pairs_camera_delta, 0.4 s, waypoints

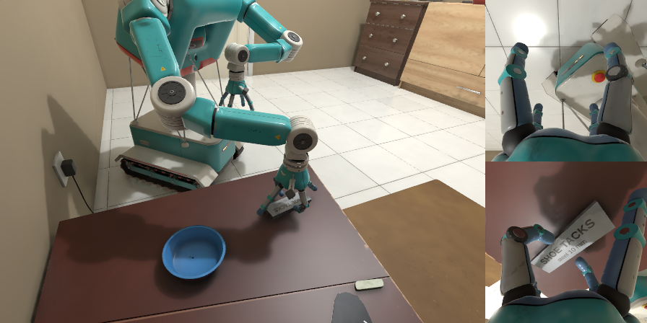R 126 112 683, -2 82 57, -51 -51 70, 46, tips 0 -30 111, 95 0 110, 0 30 111, -95 0 110. L -26 -209 1012, -2 82 57, -39 52 -76, 126, tips 0 73 123, 73 0 123, 0 -73 123, -73 0 123. Camera 496, 2 -82 -57

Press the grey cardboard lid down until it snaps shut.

R: position x=+0 y=-1 z=+0 rotation rx=+0.0 ry=+0.0 rz=+0.1 grip=-2 thumb thumb_x=+0 thumb_y=+3 thumb_z=+0 index index_x=+1 index_y=+0 index_z=-1 middle middle_x=+0 middle_y=-4 middle_z=+0 ring ring_x=+0 ring_y=+0 ring_z=+0 | L: position x=-1 y=+0 z=+0 rotation rx=+0.1 ry=+0.0 rz=+0.0
